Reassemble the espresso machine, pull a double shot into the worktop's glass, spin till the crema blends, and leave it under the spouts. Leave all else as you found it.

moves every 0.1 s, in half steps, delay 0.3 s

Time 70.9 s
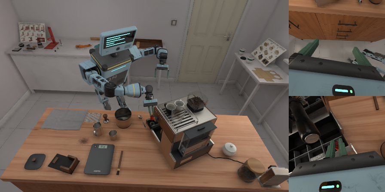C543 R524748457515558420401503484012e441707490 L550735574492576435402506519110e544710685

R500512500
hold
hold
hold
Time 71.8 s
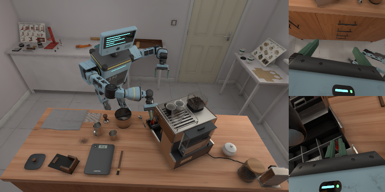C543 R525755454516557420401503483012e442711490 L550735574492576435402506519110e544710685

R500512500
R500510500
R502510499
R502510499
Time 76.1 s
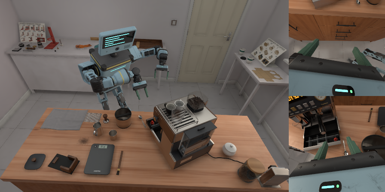C543 R504716477533559426408501460060e421688481 L548735569489576436403506523110e545710681

B492483433
B490482428
B490481425
B490480422
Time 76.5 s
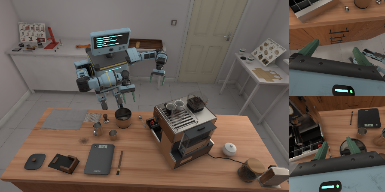C543 R476716463520559422403501476060e396688481 L534735547479576438408506539110e550710660

B489481422
B489481424
B490482428
B491483433
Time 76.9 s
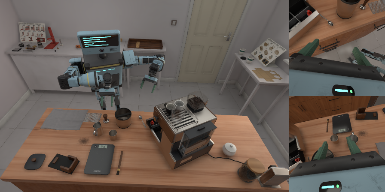C543 R432716452502559419400501499060e360688488 L509735520465576445420506559110e550710627

B492485439
B494487447
B495489457
B496492467
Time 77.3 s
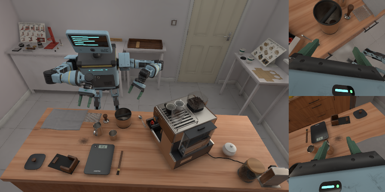C543 R391716452485559421402502520060e327688502 L480735502454576454434506575110e544710596

B497495477
B499497489
hold
hold
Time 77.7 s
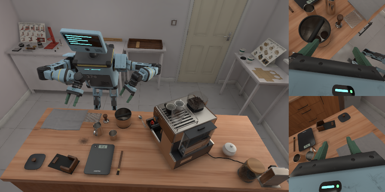C543 R368716455475559423405502532060e309688515 L463734494449576459444506582110e536710578

hold
hold
hold
hold
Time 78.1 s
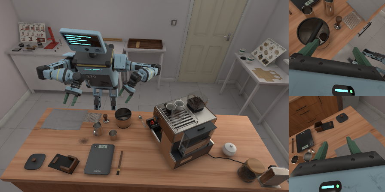C543 R366716455474559424406501533060e307688517 L461735493449576460445506583110e535710576

hold
R502508508500498500500
R504520521500494500500
R506538538503488501500
R510552551503482501500
R514564562503478501500
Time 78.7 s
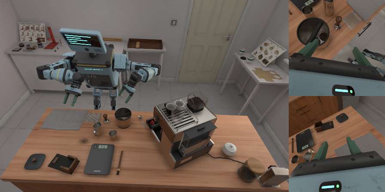C543 R367717456475559424405501533060e307688517 L461735493449576460445506583110e535710576

R513572570503476501500
R513570570502478499500
R512560559502480499500e485524501
R510542542503486501500
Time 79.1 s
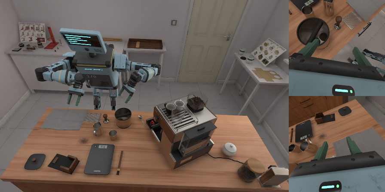C543 R369728467484560422402500521060e302693517 L461735493448576460445506583110e535710576

R505526527503492501500
R502512513
hold
R500500500
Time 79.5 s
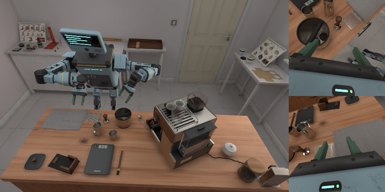C543 R371740479495561421400500506060e298698517 L461735493448576460445506583110e535711576

hold
R502502499
R499510494
R497524486
R494544471
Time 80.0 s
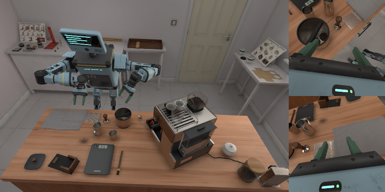C543 R372742481496562421400500505060e298699517 L461735493449576460445506583110e535710576

R494560462
R492568459
R492570459e496534500
R495564469e500530500
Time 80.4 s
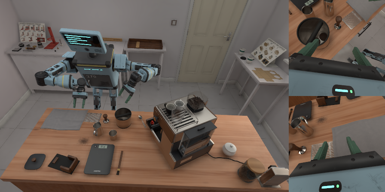C543 R371749476496562421400500505060e298703516 L461735493449576460445506583110e535710576

R499554480e500528500
R501544488e502522499
R499532494
R500514496
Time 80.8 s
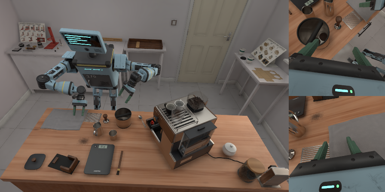C543 R369764469496562421400500505060e298711516 L461734493449576460445506583110e535710576

R500504500
hold
hold
hold
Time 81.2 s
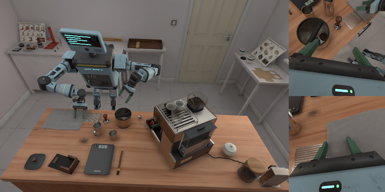C543 R369769467496562421400500505060e298715516 L461735493449576460445506583110e535710576

R500502500
R500504500
R500506500
R500506500
R500506500
R500506500
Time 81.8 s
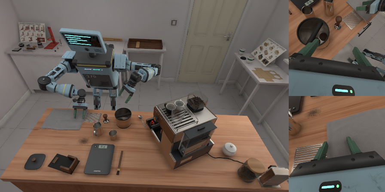C543 R369769467496562421400500505060e298715516 L461735493449576460445506583110e535710576

R500506500
R500506500
R500506500
R500506500502500499500
